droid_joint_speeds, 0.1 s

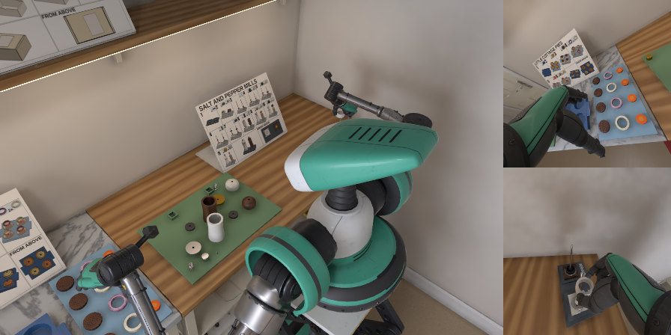R joints 73 90 -64 93 46 -95 129, 428 -665 171, 36 -23 -90, -51 -86 1, 20, tips 16 22 124, 15 69 125, 7 45 63, -10 43 56, -22 42 51. L joints -4 55 56 126 64 -108 16, 342 480 239, 0 0 -100, -96 -26 0, 96, tips 15 12 123, 21 -106 124, 4 -106 125, -13 -107 122, -28 -104 102. Torso joints 264. Base. Camera -231 600 1037, 52 -55 -65, -73 -69 0

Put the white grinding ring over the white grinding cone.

[-0.29, -0.04, -0.20, -0.04, -0.03, 0.36, 0.34, 0.95, 0.000, 0.000, 0.000, 0.000, 0.000, 0.000, 0.000, 0.000, 0.000, 0.000, 0.000, 0.000, 0.000, 0.000, 0.000, 0.00, 0.00, -0.01, 0.00, 0.00, 0.00, 0.00, 0.00, 0.000, 0.000, 0.000, 0.000, 0.000, 0.000, 0.000, 0.000, 0.000, 0.000, 0.000, 0.000, 0.000, 0.000, 0.000, 0.000, 0.000, 0.000, 0.00]
